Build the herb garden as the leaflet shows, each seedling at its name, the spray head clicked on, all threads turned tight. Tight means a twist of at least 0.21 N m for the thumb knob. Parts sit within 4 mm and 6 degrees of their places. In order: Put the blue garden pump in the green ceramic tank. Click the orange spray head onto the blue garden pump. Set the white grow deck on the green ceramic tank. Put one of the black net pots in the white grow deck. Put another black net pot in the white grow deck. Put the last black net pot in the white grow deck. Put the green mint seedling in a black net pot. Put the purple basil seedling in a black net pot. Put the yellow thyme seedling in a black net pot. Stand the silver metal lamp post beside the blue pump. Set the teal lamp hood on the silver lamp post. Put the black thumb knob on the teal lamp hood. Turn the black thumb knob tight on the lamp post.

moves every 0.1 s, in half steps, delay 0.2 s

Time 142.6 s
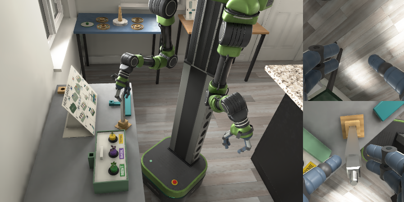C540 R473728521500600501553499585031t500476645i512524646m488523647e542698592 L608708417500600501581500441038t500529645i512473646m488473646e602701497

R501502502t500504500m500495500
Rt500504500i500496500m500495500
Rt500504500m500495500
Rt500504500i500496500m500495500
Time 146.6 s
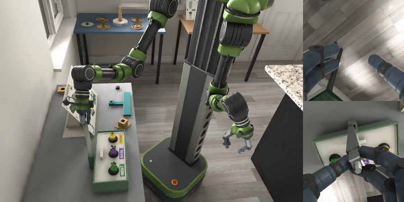C540 R438701441498600503500497600000t500491643i512514644m488501643e486674522 L608708418500600501581501441038t500529645i512473646m488473646e602701498

hold
hold
hold
R502530506
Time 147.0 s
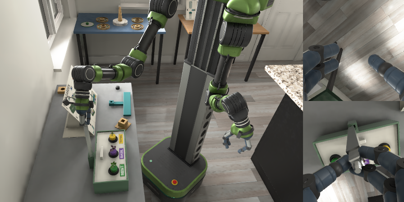C540 R438701441498600503501497600000t500491643i512514644m488500643e486674522 L608708418500600501581501441038t500529645i512473646m488473646e602701498

R502520506
R502508506
R502496504
R502488506499506498500
R502484506499514498500
R505484507499524498500t500511495i500486495
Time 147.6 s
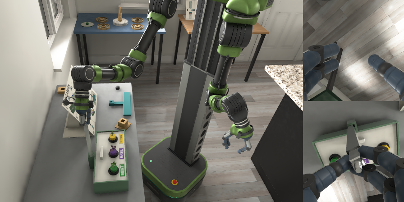C540 R438701441499600504501496600000t500491643i512514646m488501643e486674522 L608708417500600501581500441038t500529645i512473646m488473646e602701497

R504488505500532500500
R502494504500532500500
R501498502498526501500
hold
